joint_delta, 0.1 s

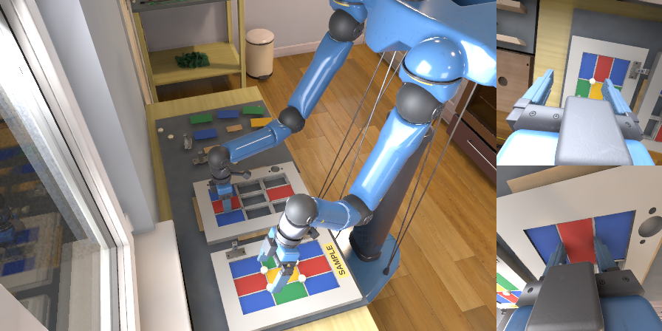R joints -22 30 68 4 -98 22, 567 0 44, -3 6 -100, 1 -100 -6, 54. L joints 22 18 118 1 -112 -22, 528 398 218, 37 14 -92, 3 -99 -14, 94. Torso joints 711. Base. Camera 701 870 1152, -17 -67 -72, -96 26 -1

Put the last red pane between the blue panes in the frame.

R501501494500504498490 L500500499500500500500
